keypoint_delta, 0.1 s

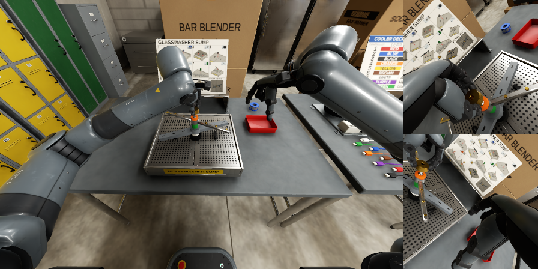R 202 267 404, -1 100 1, -33 -1 94, 65, tips 17 -10 123, 28 98 125, 6 44 75, -13 40 67. L -31 311 460, 0 100 2, -23 2 -97, 25, tips 17 -24 123, 25 -67 125, 6 -65 125, -14 -43 56. Base. Head 0 45. Camera 554, 0 71 71, 100 0 0

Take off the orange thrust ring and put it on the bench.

R456506513496500515504501486t500510501i500490500m500500500r500500500 L496488500504500515497501486t502480494i499509498m500510496r500500500 B500500500 E501500
